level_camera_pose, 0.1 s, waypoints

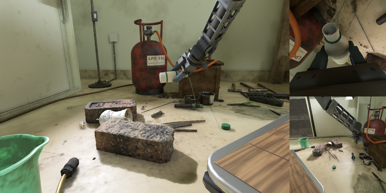R 156 132 865, -54 69 48, 9 62 -78, 54. Camera 291, -1 27 96, 100 2 0
R539533466446569548509562422054

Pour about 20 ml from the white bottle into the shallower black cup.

R539533466446569548509562422048
